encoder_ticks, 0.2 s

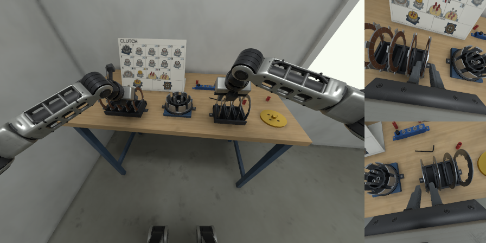R joints 75 41 -73 103 53 -86 64, 546 -177 999, 51 -5 -86, -10 -100 0, 22. L joints 51 48 -52 102 39 -66 41, 588 234 972, 70 -8 -71, -10 -99 0, 22. Torso joints 437. Base. Head 0 47. Camera 120 0 1310, 68 0 -73, 0 -100 0
2902,2513,1216,3221,2651,1070,2778,22,2634,2591,1455,3210,2488,1298,2512,22,437,0,0,2048,2049,2583

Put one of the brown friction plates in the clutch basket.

2902,2513,1216,3221,2651,1070,2778,22,2635,2591,1454,3210,2485,1295,2510,0,437,0,0,2048,2049,2583
